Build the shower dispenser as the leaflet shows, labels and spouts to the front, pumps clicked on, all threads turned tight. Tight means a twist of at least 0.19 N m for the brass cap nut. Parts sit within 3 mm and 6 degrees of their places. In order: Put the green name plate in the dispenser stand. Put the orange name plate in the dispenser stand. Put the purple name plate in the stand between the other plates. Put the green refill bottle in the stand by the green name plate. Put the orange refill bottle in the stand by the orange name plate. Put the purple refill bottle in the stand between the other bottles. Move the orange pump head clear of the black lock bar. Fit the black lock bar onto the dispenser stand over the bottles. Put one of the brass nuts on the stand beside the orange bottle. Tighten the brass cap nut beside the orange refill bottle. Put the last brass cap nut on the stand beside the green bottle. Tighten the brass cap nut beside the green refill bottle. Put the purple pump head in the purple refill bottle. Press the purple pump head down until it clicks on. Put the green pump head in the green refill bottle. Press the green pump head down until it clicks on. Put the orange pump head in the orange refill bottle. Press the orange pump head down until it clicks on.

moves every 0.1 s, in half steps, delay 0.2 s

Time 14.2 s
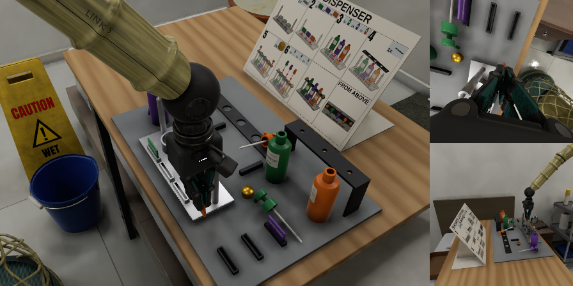C543 R489639367500600500414500449003e411494339

R474512542
R489520518
R497520505
R500516500
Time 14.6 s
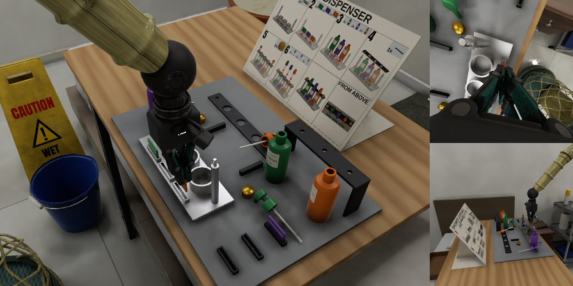C543 R481639379500600500414500448003e406492348

R500508500
hold
hold
R498506501
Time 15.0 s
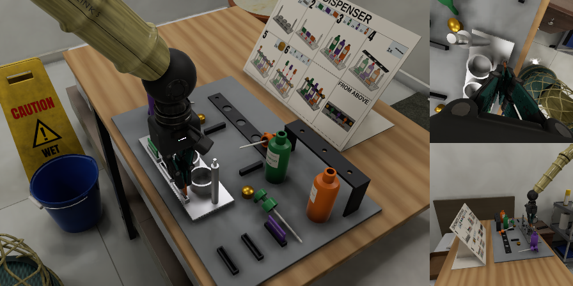C543 R481642379500600500414500448003e408493349

R498512501
R498512501500502500500
R498508501
R498506501
R500508500
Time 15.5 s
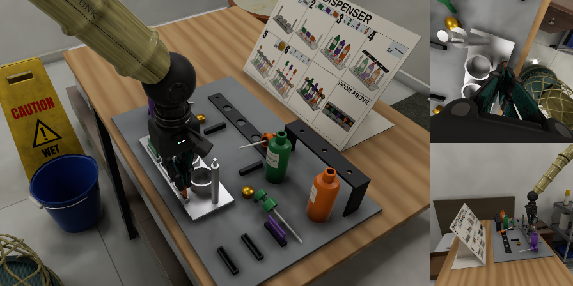C543 R481644379500600500414500449003e409494349

R500512500
R500512500
R500510500
R500508500
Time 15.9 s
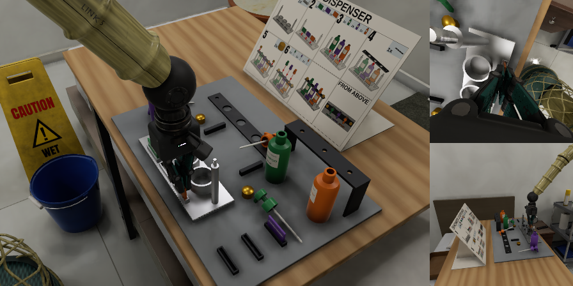C543 R481646379500600500414500449003e410495350

hold
hold
R498502501497500499510
R498502501497500499508
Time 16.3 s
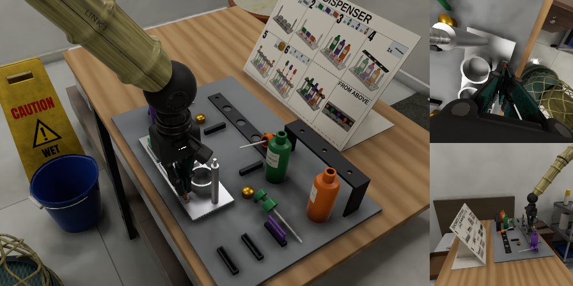C543 R481647379500600500414500449003e411496350

hold
hold
R500496500
R500482500
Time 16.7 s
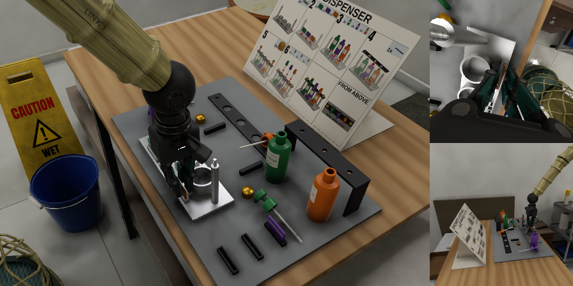C543 R480648379500600499414500449014e411496351

R500464500
R500446500e469478489
R498434501e460474488
R500418500e452468482
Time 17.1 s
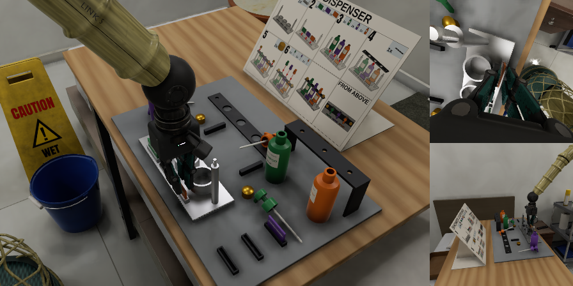C543 R481644379500600499414500449014e408494350

R504406499500500500514e451468478
R522408491e466476473
R544424479501500502500e492490471
R571458466e525508473
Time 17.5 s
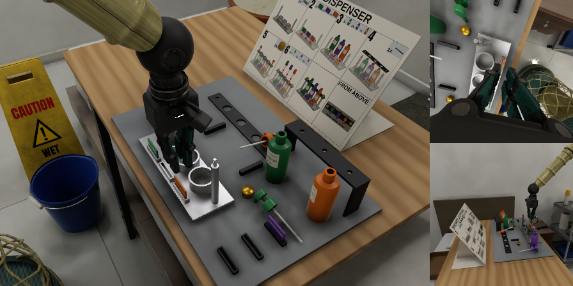C543 R481627379501600499414500449015e398487346

R587488457e553524474
R592512455e566534478
R592522455e572538481
R589528458e570542481
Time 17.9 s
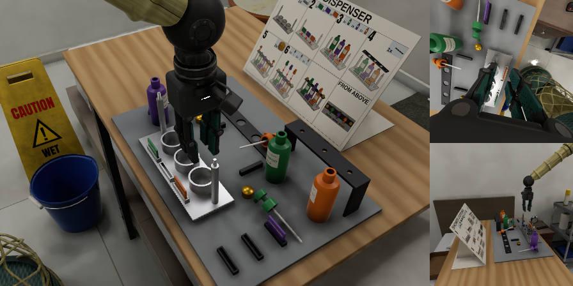C543 R495616373500600500414500449028e402488340

R587532457e570546481
R584546460e569552486
R575558465
R558570472
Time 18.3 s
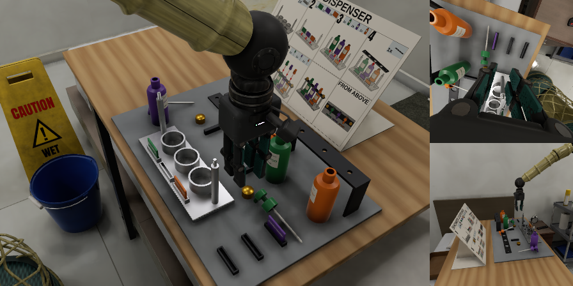C543 R514621363499600500414499449028e417497335

R540574480
R520560491
R506542498
R501520502
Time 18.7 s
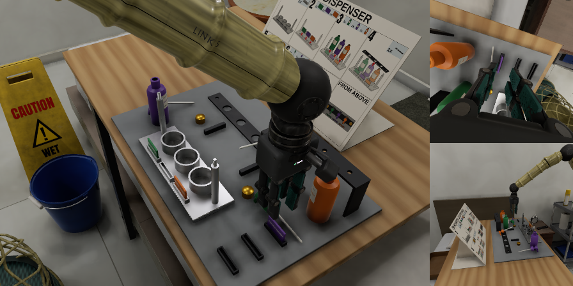C543 R527635356499600500414499449028e431509333

hold
hold
hold
hold
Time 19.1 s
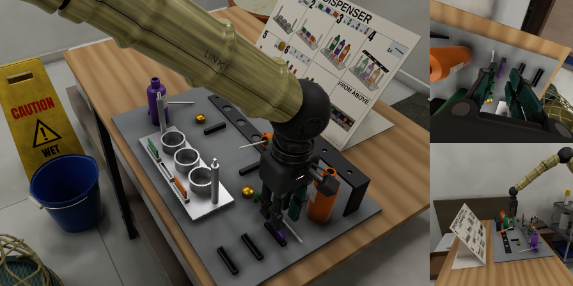C543 R528641356500600500414500449028e434512333

hold
R498498501
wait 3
R501514502500498500500
R499530503
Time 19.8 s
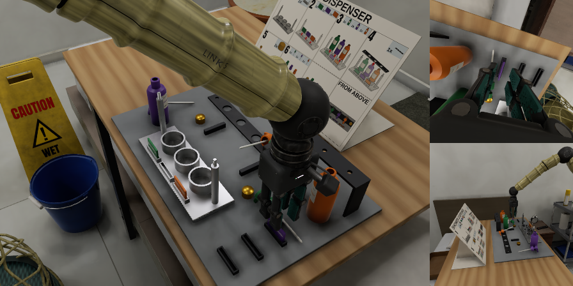C543 R528641356500600500414500449028e434512333

R500538500
R500536500
R498528501e511512509
R500518500e507508508
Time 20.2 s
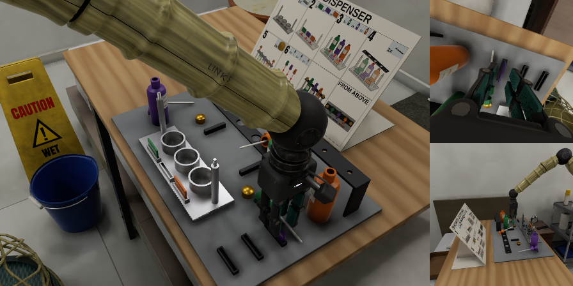C543 R528647356500600500414500448028e436514334

R500508500
hold
hold
R499498503500500500472
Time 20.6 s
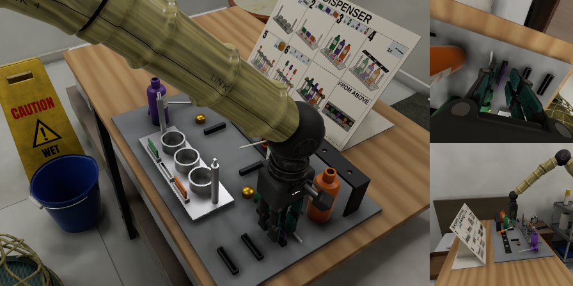C543 R528651356500600500414500448028e438516335

hold
R500500500
hold
hold
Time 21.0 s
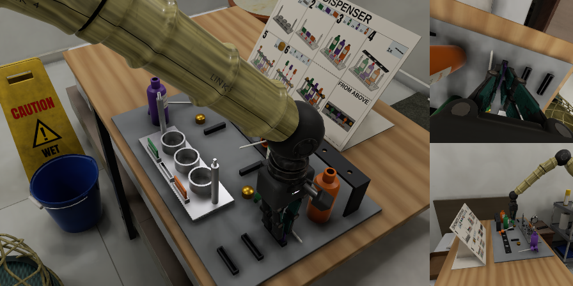C543 R528651357500600500414500448003e438516335

hold
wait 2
R500480500
R498458501
R498432501
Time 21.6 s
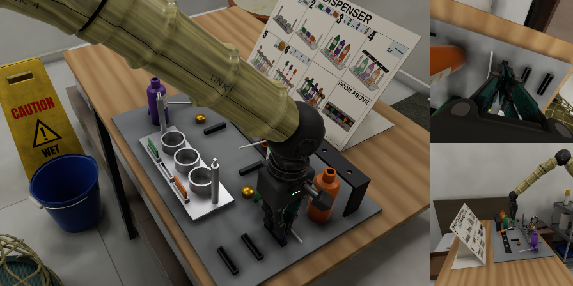C543 R528650356500600500414500448003e438516335

R498412501
R498398501e460458494
R493394504e457458497
R480396515e450456502
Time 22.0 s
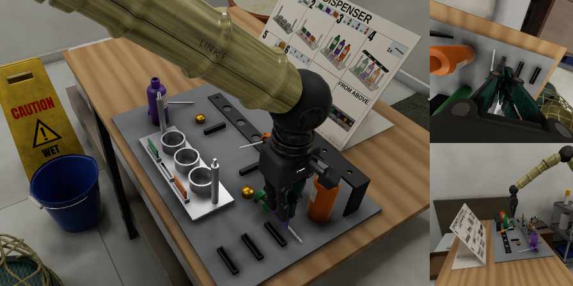C543 R528634356500600500414500448003e432510333

R461406528e441452507
R438430542e436452517
R421454554e432454525
R412478559e434460528
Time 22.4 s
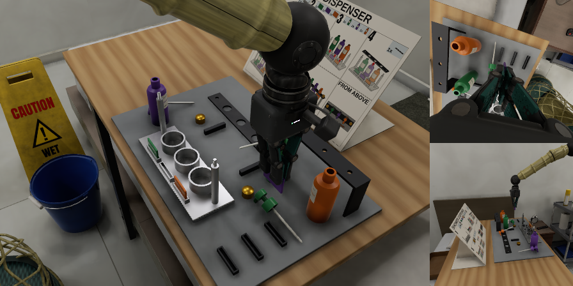C543 R522613360500600500414500448003e421500333

R409492562e438466529
R409498562e440470530
R409500562e441472532
R409504562e443476532
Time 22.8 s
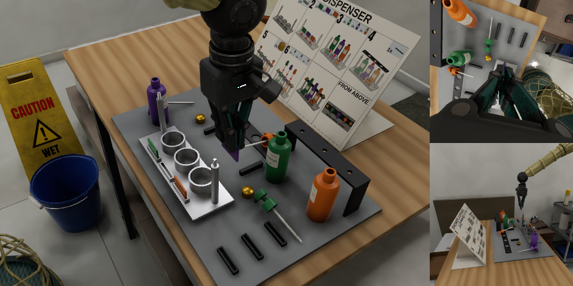C543 R503609373500600500414500448003e406491339

R409512562e446480533
R416530557e459488535
R425554552e476498535
R446578539e505510534
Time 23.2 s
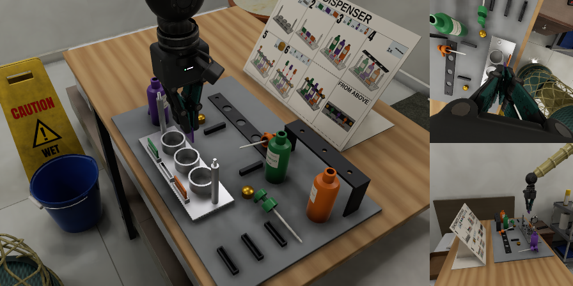C543 R483611386500600500414500448003e393485347

R464596525e528522535
R483594512e541526529
R493584504e544528523
R498560501
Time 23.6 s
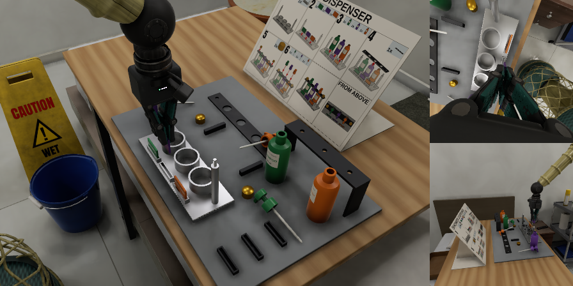C543 R472628393500600499414499448003e392487355

R500538500
R500524500
R500516500
R500510500
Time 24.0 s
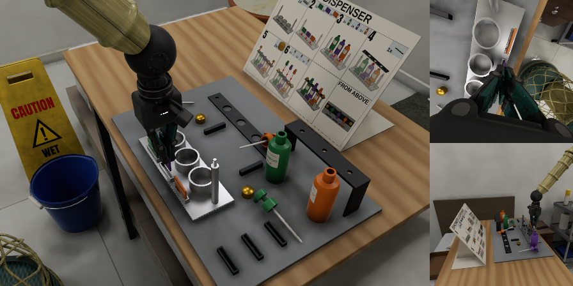C543 R472640394500600500414500448003e400492359

hold
hold
hold
R498504501
R498510501
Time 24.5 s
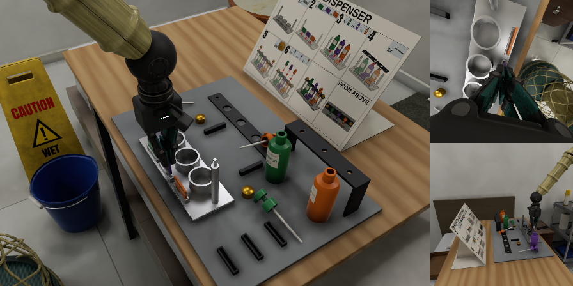C543 R472642394500600500414500448003e402493359

R500510500
R500508500
R500506500
R498508501
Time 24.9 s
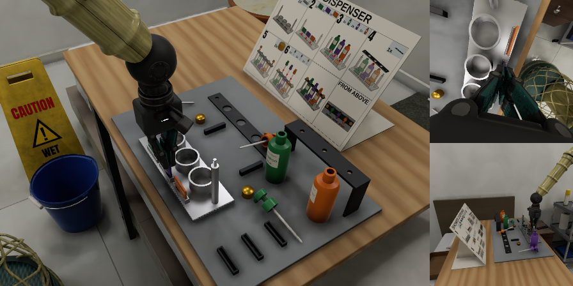C543 R472644394500600500414500448003e402493360

R500510500
R500512500
R500512500
R500510500
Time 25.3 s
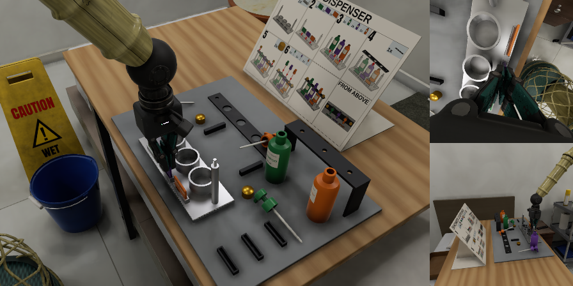C543 R472646394500600500414500448003e404494360

hold
hold
hold
hold
hold
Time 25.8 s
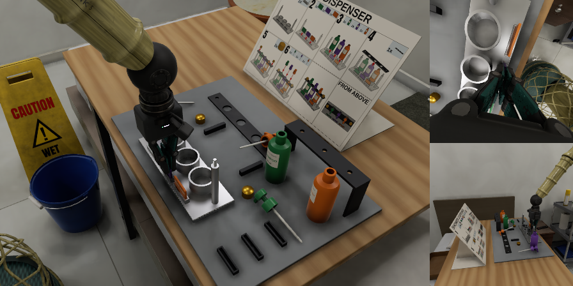C543 R472647394500600500414500448003e405495361

R500502500
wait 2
R500502500500500500510
R500502500500500500508
hold
R500500500
R500488500
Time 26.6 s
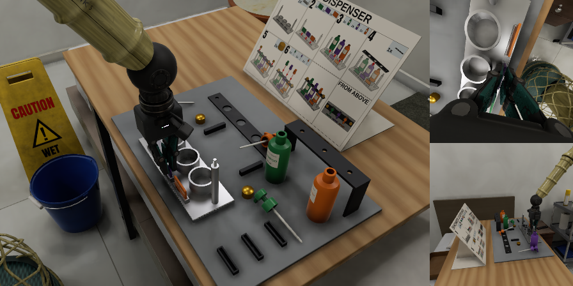C543 R472648394500600500414500448016e405495361

R500470500
R506454500500496500530
R521444499500492500500e481484481
R547444497500488500500e499492477
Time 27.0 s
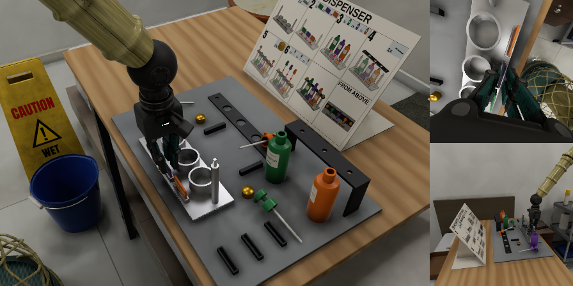C543 R472645394500600500414500448014e403494360

R577450498500488500500e525506475
R598456497500488500500e543518477
R606462496500490500500e551526481
R604462497500490500500e553530482
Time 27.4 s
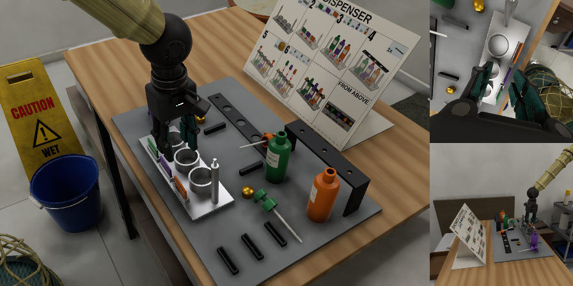C543 R482633393500600500419500442044e403492355

R602462498500488500500e554532484
R604464497500488500500e554536486
R606464496499488498500
R604468497499488498500
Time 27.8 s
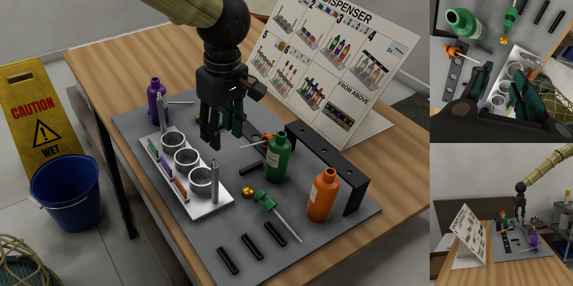C543 R505625393499600500424499435044e415499351

R598476497501488497500
R582488498501488497500
R554506499500488500500
R528512501499492498500
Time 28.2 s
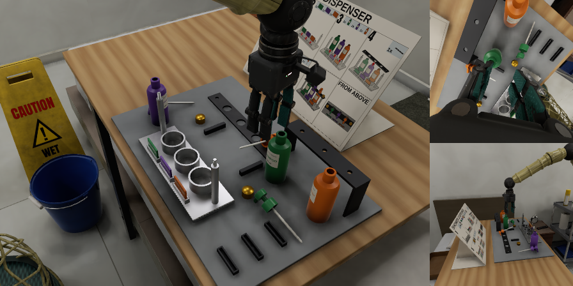C543 R527618392499600500430499428044e428509348

hold
hold
hold
hold
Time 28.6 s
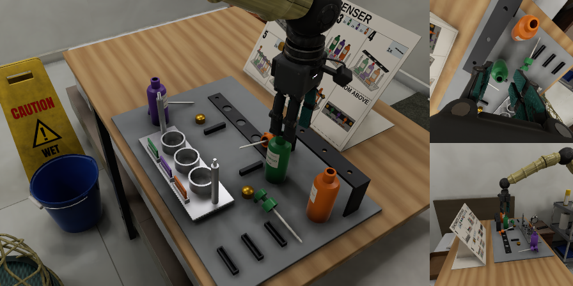C543 R535619392499600500434499425044e434514348

R500516500500498500500
R500530500
R500538500501498502500
R500536500e509514508
